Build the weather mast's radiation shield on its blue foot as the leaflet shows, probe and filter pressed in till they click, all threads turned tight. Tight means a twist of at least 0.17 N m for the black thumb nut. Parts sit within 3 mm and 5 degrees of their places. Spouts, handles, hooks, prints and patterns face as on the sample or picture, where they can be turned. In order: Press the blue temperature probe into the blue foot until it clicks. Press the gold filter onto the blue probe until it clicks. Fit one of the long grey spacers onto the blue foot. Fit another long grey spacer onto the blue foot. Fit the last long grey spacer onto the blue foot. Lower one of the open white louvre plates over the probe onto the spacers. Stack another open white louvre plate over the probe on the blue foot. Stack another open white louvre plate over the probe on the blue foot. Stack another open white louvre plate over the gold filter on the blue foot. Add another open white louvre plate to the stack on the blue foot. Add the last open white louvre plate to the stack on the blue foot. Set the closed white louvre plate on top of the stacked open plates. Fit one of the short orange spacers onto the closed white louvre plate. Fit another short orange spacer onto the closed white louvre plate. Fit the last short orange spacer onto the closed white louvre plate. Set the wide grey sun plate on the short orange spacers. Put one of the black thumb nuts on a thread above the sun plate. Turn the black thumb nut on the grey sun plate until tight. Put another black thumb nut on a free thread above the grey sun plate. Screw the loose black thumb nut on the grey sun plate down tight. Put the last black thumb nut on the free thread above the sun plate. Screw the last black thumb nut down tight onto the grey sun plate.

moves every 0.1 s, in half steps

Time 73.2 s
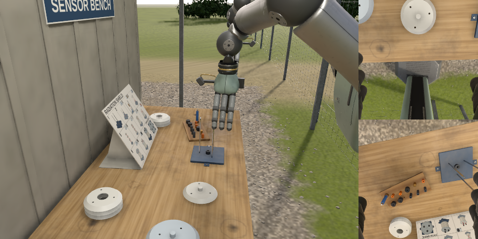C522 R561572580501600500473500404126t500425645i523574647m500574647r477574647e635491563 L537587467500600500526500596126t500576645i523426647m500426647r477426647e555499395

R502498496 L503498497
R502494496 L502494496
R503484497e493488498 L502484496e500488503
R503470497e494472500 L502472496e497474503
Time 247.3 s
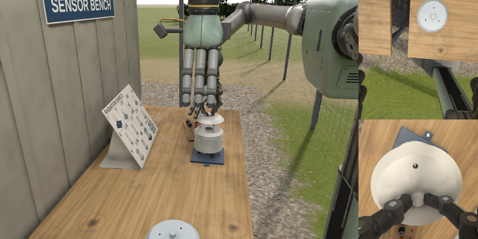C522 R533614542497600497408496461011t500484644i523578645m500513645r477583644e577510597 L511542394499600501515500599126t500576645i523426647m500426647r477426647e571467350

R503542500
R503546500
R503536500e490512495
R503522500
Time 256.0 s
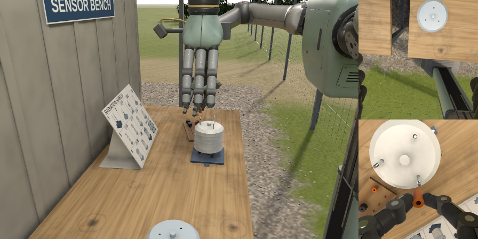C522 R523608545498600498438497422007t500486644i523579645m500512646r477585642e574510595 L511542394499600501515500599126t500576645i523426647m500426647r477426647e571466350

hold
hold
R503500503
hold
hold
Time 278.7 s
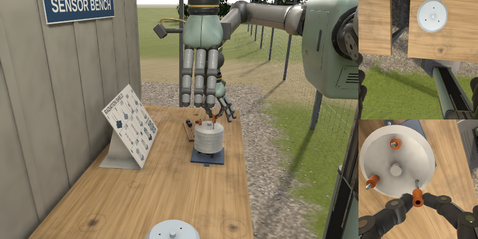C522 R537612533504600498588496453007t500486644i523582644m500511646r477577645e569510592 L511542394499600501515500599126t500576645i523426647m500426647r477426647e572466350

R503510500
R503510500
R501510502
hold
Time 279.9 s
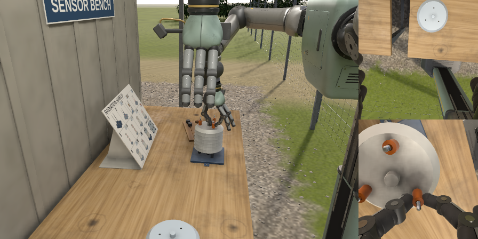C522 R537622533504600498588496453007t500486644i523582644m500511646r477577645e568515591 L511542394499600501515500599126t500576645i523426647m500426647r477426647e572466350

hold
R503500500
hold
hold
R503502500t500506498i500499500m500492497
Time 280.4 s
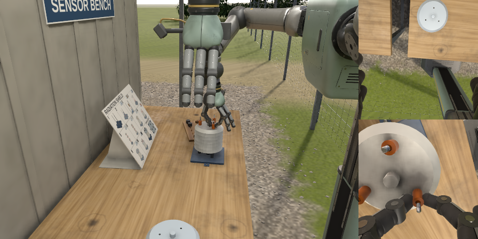C522 R537622533504600498588496453007t500486644i523582644m500511646r477577645e568516591 L511542394499600501515500599126t500576645i523426647m500426647r477426647e572466350

R503504500t500500499i500499500m500499500
Rt500499500i500501500m500501500
R503498500t500499500i500501500
R503488500t500499500m500501500
R500474500t500498500i500501499m500501500r500502499
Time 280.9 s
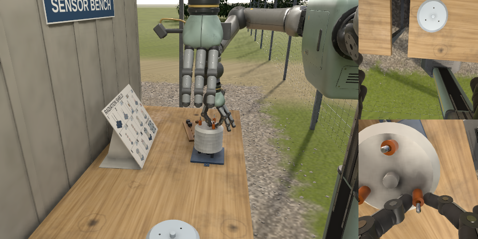C522 R537622533504600498588496453011t500485644i523582644m500514646r477577645e568515591 L511542394499600501515500599126t500576645i523426647m500426647r477426647e572466350

R496468493500502500500t500495500i500501499m500504500
R491474484500504500500t500498500m500501500
R477500464500510500500t500496500i500505497m500504500r500506497
R462526448500514500500t500494500i500512492m500506500r500512494e448514447
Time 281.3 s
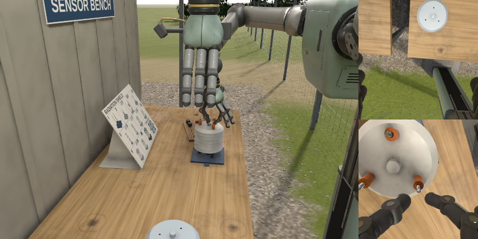C522 R534618529504600498586496449017t500481644i523584643m500516646r477580644e565514588 L512542394499600500515500599126t500576645i523426647m500426647r477426647e572466350

R453544435500518500500i500513491m500507500r500518490e438524429
R449552427500522500500i500513491r500513492
R448554426500524500500i500509493r500511491
R449550427501524502500i500507495r500507494
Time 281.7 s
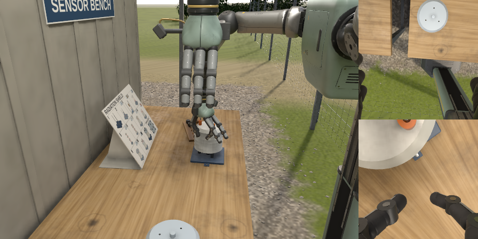C522 R523629514504600498577495436028t500476644i523598633m500522646r477596634e552521572 L511542394499600501515500599126t500576645i523426647m500426647r477426647e572466350

R449548427500524503500
R449548427500522503500
R449546427498522501500i500501499
R451544429498522501500r500501499
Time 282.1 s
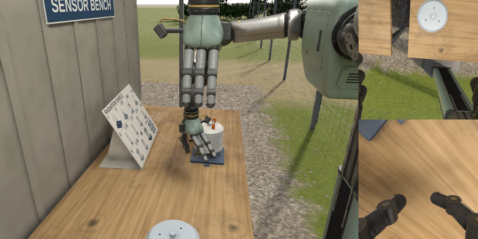C522 R511640497503600497565496424029t500476644i523602630m500523646r477602630e544531553 L511542394499600501515500599126t500576645i523426647m500426647r477426647e572466350

R458542443500516503500
R470540460501512502500
R484532479
R496522493498504501500
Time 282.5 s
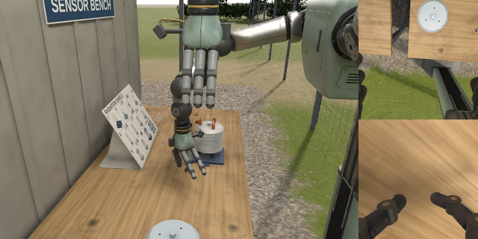C522 R503648487503600498557497418029t500476644i523603629m500523646r477603629e542538539 L511542393499600501515499599126t500576645i523426647m500426647r477426647e572466350

R501510502
hold
hold
R503498500
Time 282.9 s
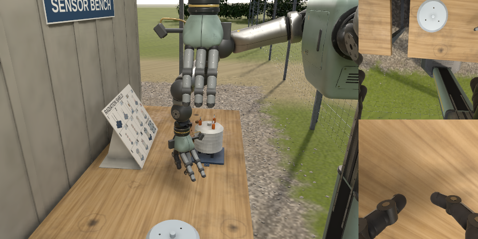C522 R503650487502600497556496417029t500476644i523603629m500523646r477603629e542539539 L511542394499600501515500599126t500576645i523426647m500426647r477426647e572466350

B500501501
B501508510
B504520526
B506534544
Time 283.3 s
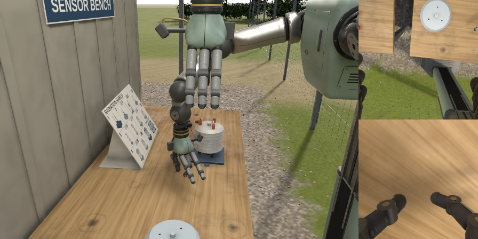C522 R502650481502600496559496420029t500476644i523603629m500523646r477603629e539539532 L513541388499600500511500599126t500576645i523426647m500426647r477426647e575466344

B507544556
B507549562
B506548561
B506544555
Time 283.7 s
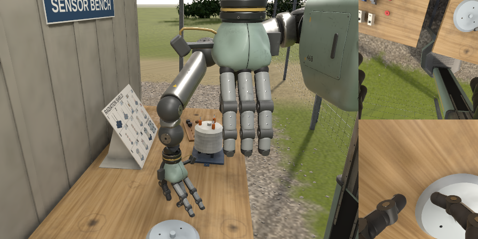C522 R496650434503600498573496431029t500476644i523603629m500523646r477603629e523539494 L523543344500600501493499600126t500576645i523426647m500426647r477426647e592467315

B505533542
R503496516498500501500 B502517524
R499498517
hold
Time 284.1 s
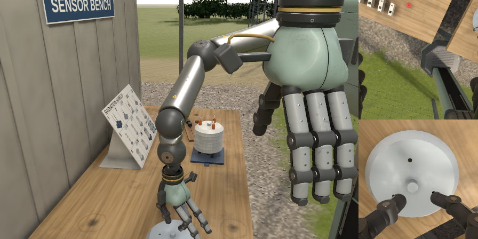C522 R497650414503600499578497438029t500476644i523603629m500523646r477603629e519539477 L532542327499600501485499599126t500576645i523426647m500426647r477426647e602466304

hold
R502500496
hold
hold
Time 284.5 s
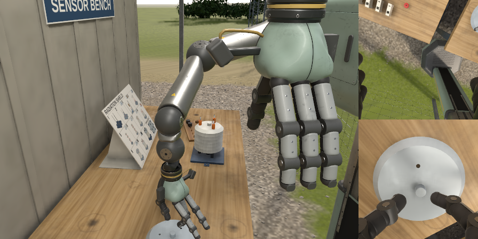C522 R496650416503600498578496438029t500476644i523603629m500523646r477603629e519539476 L531542329499600500485500599126t500576645i523426647m500426647r477426647e602466304

hold
hold
hold
hold
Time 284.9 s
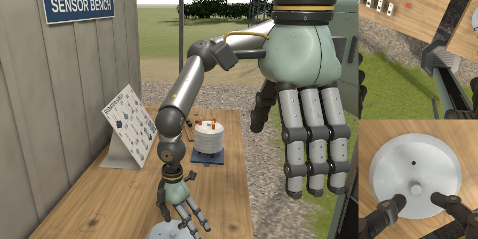C522 R497650415503600498578497438029t500476644i523603629m500523646r477603629e519539476 L531542328499600500485499599126t500576645i523426647m500426647r477426647e602466304

R501498502
R503498497 L503500497
hold
hold
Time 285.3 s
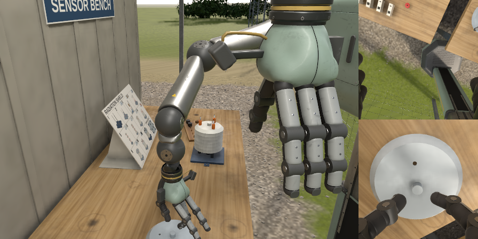C522 R496650415503600498578497438029t500476644i523603629m500523646r477603629e519539476 L531542328499600500485499599126t500576645i523426647m500426647r477426647e602467304

hold
R498508501
R496520498
R497528497
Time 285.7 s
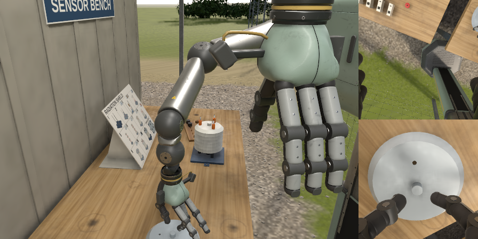C522 R496652415503600498578497438029t500476644i523603629m500523646r477603629e520541474 L531542328499600500485500599126t500576645i523426647m500426647r477426647e602466304

R499532498
R500526500
R503516503
R501506504
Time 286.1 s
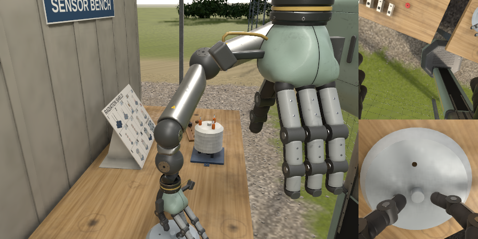C522 R495658414503600498578497438029t500476644i523603629m500523646r477603629e521544472 L531542328499600500485499599126t500576645i523426647m500426647r477426647e602466304

hold
hold
hold
hold
hold
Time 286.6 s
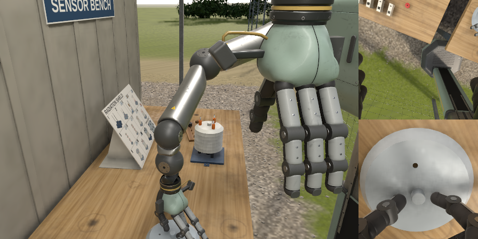C522 R495658414503600498578497438029t500476644i523603629m500523646r477603629e521545472 L531542328499600500485499599126t500576645i523426647m500426647r477426647e602466304

R504496502
hold
R501498502
hold
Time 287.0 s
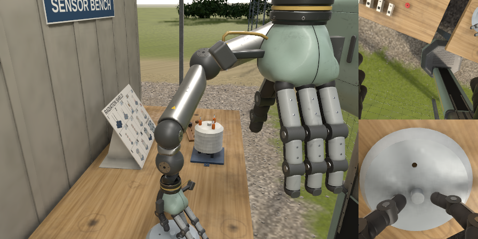C522 R495658414503600498578497438029t500476644i523603629m500523646r477603629e521545472 L531542328499600500485499599126t500576645i523426647m500426647r477426647e602466304

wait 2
R503500503
R503502503
R501502504
R503502503
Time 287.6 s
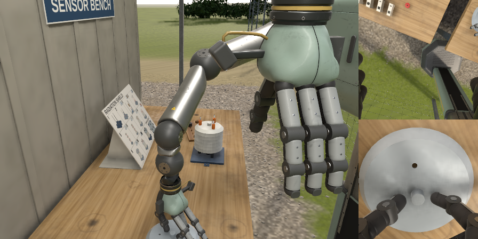C522 R495659414503600498578497438029t500476644i523603629m500523646r477603629e521545472 L531542328499600500485499599126t500576645i523426647m500426647r477426647e602466304

R503504503
hold
R501498502t500499501
R503498500
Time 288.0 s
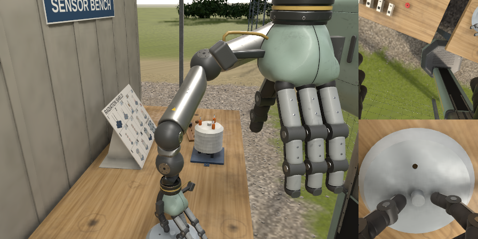C522 R495659414503600498578497438029t500476644i523603629m500523646r477603629e522545471 L531542328499600500485499599126t500576645i523426647m500426647r477426647e602466304

hold
Rt500499501
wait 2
Rt500502500m500499500
Rt500506500m500495500
Rt500509500m500492500
Rt500505500m500490500
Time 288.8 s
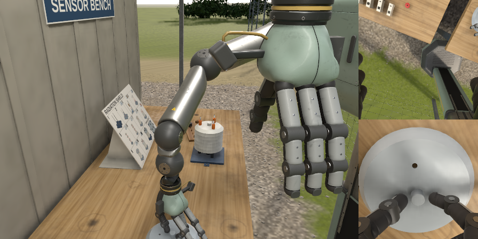C522 R495659414502600498578497438022t500479645i523603629m500519646r477603629e522545471 L531542328499600500485499599126t500576645i523426647m500426647r477426647e602466304

Rt500505500m500496500
Rt500505500m500496500
Rt500505498i500499501m500493497r500499501
Rt500512495i500495505m500481492r500495504
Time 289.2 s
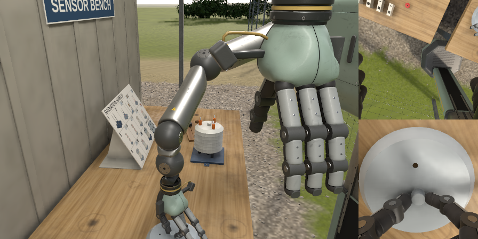C522 R496659414503600498578497438014t500483645i523603629m500515647r477603629e522545471 L531542328499600500485499599126t500576645i523426647m500426647r477426647e602466304

Rt500519491i500494505m500471484r500494505
Rt500519491i500494505m500470484r500494505
Rt500520491i500494505m500470484r500494505
Ri500494505r500494505
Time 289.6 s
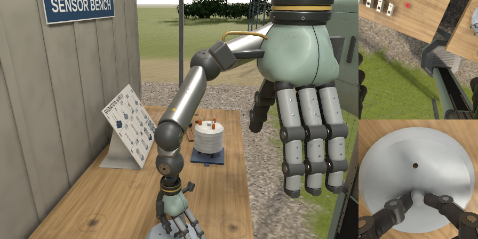C522 R496659414503600498578497438011t500485644i523596635m500513646r477596634e522545471 L531542328499600500485499599126t500576645i523426647m500426647r477426647e602466304

Ri500493505r500493505
Rr500493504
Rr500493504
R501494502t500519491i500496502r500493504
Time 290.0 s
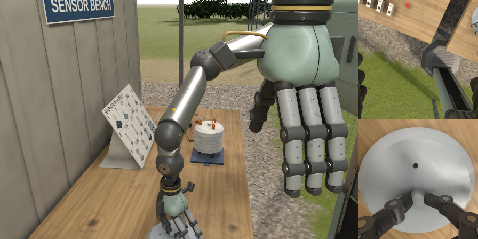C522 R496659414503600498578497438011t500485644i523589640m500513646r477588640e522545471 L531542328499600500485499599126t500576645i523426647m500426647r477426647e602466304

R501490502i500496503r500493504
R503482503i500495503r500493504
R505472509498498501500
R511454530498496501500i500500499r500496502
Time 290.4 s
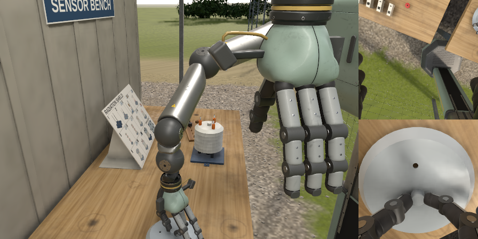C522 R496656414502600498579497438011t500485644i523584643m500513646r477581644e520543474 L531542328499600500485499599126t500576645i523426647m500426647r477426647e602466304

R518438554500494500500i500500499
R524434572499492498500i500498501
R529438584499490498500i500495502
R531442587502488499500
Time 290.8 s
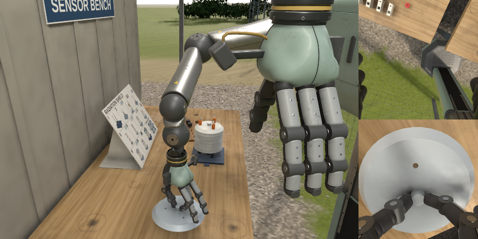C522 R500643429503600497582496443011t500485644i523583643m500513646r477579645e517534493 L531542328499600500485499599126t500576645i523426647m500426647r477426647e602466304

R531444584502488499500e502456581
R531444587500488500500i500497501r500499500e510456590
R531444587500488500500e516456587
R531442587502488499500
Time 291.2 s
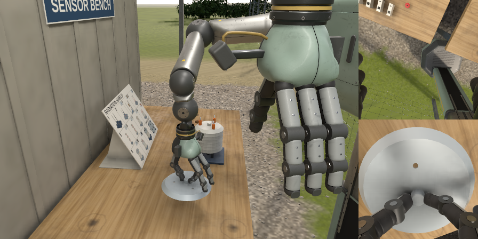C522 R507631447502600498587497451011t500485644i523578645m500513646r477577645e519524513 L531542328499600501485499599126t500576645i523426647m500426647r477426647e602467304

R530442586502488499500
R530442583500488500500
R530442586500488500500
R529442581502488499500
